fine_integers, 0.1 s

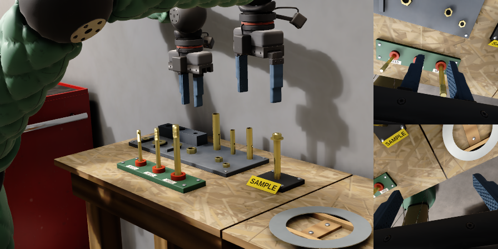R 621 -417 249, 0 0 -100, 0 -100 0, 110. L 628 -100 171, 0 0 -100, 28 -96 0, 36. Camera -20 -1440 506, 41 87 -26, 90 -44 -5
62058,-41707,24923,-31403,-9,45,11000,62757,-9967,17105,31079,4444,-79,3600

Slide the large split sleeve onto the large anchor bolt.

62039,-41725,24943,-31394,-14,42,11000,66938,-6619,16547,31159,4313,14,3600
